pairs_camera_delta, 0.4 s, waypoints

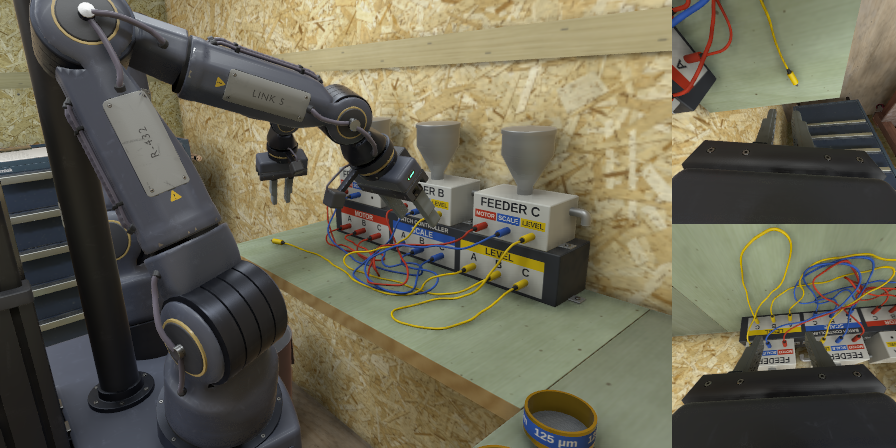R 130 -17 787, 55 59 59, -61 -20 77, 59. L -134 -64 1172, -10 76 65, -93 16 -33, 22. Base. Camera 1180, -5 -95 -30

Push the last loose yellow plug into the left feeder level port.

R: position x=+0 y=+0 z=+0 | L: position x=-10 y=+50 z=+16 rotation rx=-1.2 ry=-21.3 rz=-6.4 | base forward=+0 left=+0 turn_left=+0.0
